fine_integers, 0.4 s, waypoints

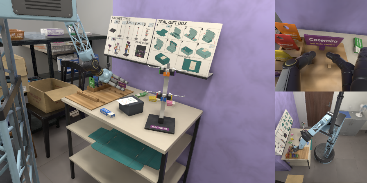R 504 601 62, 68 33 -65, 48 -87 7, 32, tips 0 -29 176, 30 122 159, 0 27 178, -30 122 159. Base. Camera 111 -694 552, 39 84 -37, 92 -39 7
50388,60146,6241,-26300,-7266,-12351,3235,0,-2902,17578,3034,12225,15922,0,2664,17833,-3035,12210,15935,0,0,0

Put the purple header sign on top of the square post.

53960,61628,3170,-26254,-7254,-12479,3272,0,-2954,17563,3034,12534,15628,0,2670,17828,-3034,12573,15579,4,-4,3
